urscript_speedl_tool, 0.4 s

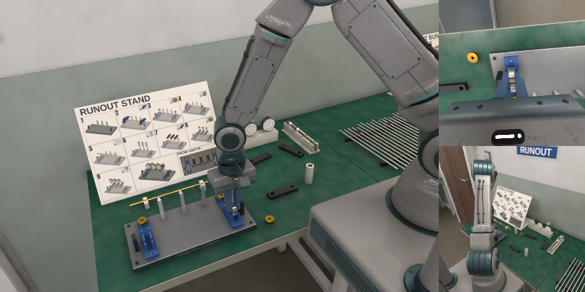R 1 593 619, 0 100 0, -92 0 -38, 11. Base. Camera 668, -3 55 84, 100 6 0

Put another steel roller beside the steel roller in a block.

speedl(in_tool([-0.001, -0.001, 0.019, 0.00, 0.00, 0.00]), a=5)
rq_move(255)
set_base([0.000, 0.000, 0.000])
